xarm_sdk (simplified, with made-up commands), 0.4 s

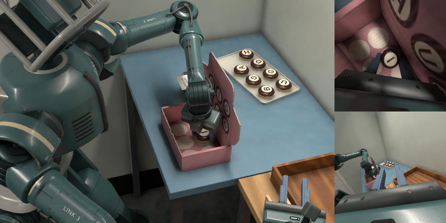R 623 -150 1125, -2 100 0, 100 2 1, 28. L 370 250 847, 5 28 -96, 97 -24 -2, 50. Base. Camera 541 -848 1877, -19 74 -65, 97 24 -1
right.set_servo_cartesian([623.1, -149.9, 1124.9, 91.8, -89.4, 179.5])
right.set_gripper_position(214)
left.set_servo_cartesian([370.2, 249.9, 846.8, -178.9, -16.3, 75.6])
left.set_gripper_position(384)
base.move(0.0, 0.0, 0.0)

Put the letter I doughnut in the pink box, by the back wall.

right.set_servo_cartesian([623.1, -150.0, 1124.9, 90.2, -89.4, 181.1])
left.set_servo_cartesian([370.6, 252.1, 838.8, -179.1, -16.3, 75.6])
left.set_gripper_position(380)
